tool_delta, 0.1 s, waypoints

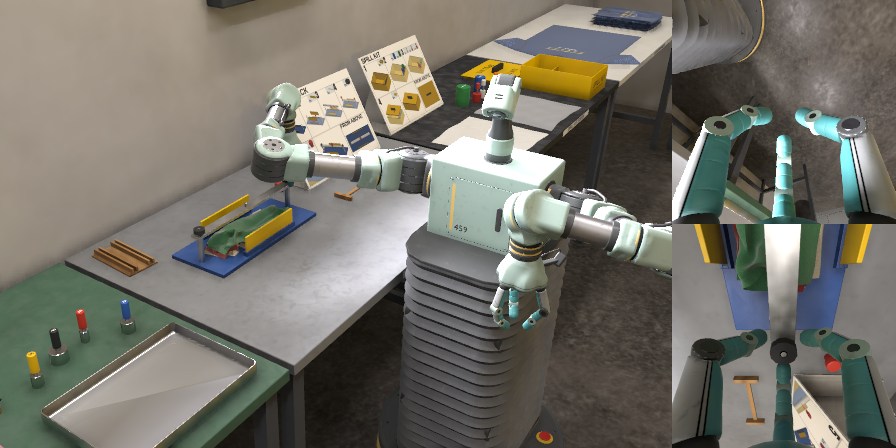R -142 896 1937, 0 100 0, -45 0 89, 41, tips 0 -29 146, 25 14 147, -25 14 146. L 354 851 1182, 0 100 0, 83 0 -56, 31, tips 0 23 147, 20 -12 147, -21 -12 146. Base. Camera 1822, 0 48 88, 100 0 0

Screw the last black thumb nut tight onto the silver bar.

R500500499499500408499t500500500i500500500m501500500 L500501500500500500501i500500500m500499500 B500500500
